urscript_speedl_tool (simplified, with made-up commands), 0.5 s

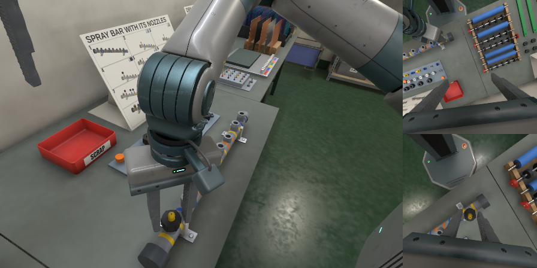R -16 380 233, 0 100 0, -93 0 -37, 45. L -259 151 237, 0 100 0, -63 0 -78, 128. Base. Camera 470, 6 61 79, 99 -10 0

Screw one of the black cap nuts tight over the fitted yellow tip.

right: speedl(in_tool([-0.001, 0.000, 0.001, 0.00, -0.01, -1.89]), a=5)
right: rq_move(165)
left: speedl(in_tool([0.000, 0.000, 0.000, 0.00, 0.00, 0.00]), a=5)
left: rq_move(0)
set_base([0.000, 0.000, 0.000])
